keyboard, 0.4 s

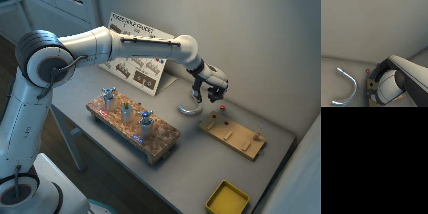R 185 659 727, -3 100 0, 96 2 28, 33, tips 21 39 177, 34 93 178, 9 94 178, -14 57 94, -30 55 84. Base. Camera 777, 0 70 71, 100 1 0

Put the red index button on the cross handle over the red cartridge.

> d61 f35 w34 e16
